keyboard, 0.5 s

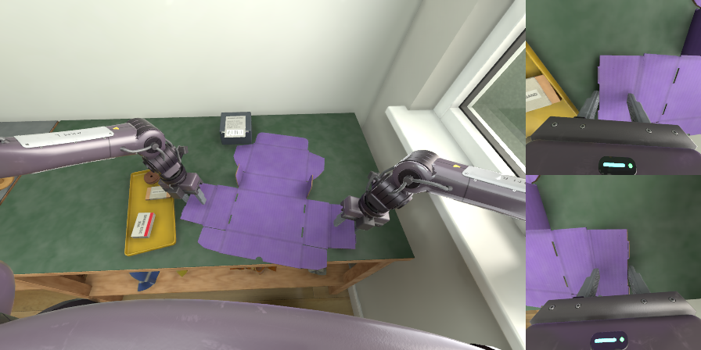R 252 645 275, -19 98 3, 97 19 -17, 51. L -224 653 367, 19 98 -3, 96 -19 -20, 51. Base. Head 6 54. Camera 672, 0 81 58, 100 0 0

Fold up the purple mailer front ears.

R> d4 r7 w7 q1 x1 L> d18 r17 s8 q2 x1
